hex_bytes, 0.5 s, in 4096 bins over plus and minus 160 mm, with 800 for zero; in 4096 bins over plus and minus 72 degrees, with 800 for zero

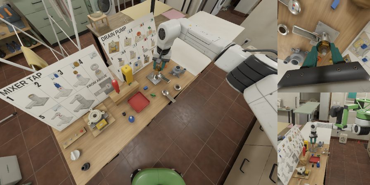R 128 464 422, 0 100 0, -98 0 18, 41. Base. Head 0 63. Camera 573, 0 89 45, 100 0 0

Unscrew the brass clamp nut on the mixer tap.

7F77FF803804802E5090E800800800800800
